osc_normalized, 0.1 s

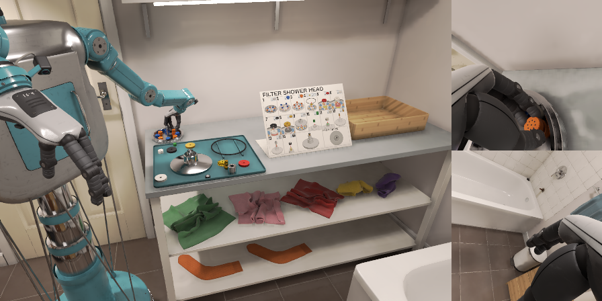R 524 -217 1229, 0 0 -100, 100 0 0, 96, tips 15 -12 123, 21 106 124, 4 106 125. L -59 722 824, -1 1 -100, 100 6 -1, 14, tips 15 -33 124, 25 -61 125, 6 -62 124. Base. Camera 898 -427 1465, -43 77 -47, 88 48 -3

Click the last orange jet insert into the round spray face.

[0.000, 0.000, 0.000, 0.000, 0.000, 0.000, -1.00, 0.000, 0.000, 0.000, 0.000, 0.000, 0.000, 0.000, 0.000, 0.000, 0.000, 0.001, -0.004, 0.000, 0.000, 0.000, 1.00, 0.000, 0.000, 0.000, 0.000, 0.000, 0.000, 0.000, 0.000, 0.000, 0.000, 0.000, 0.000]
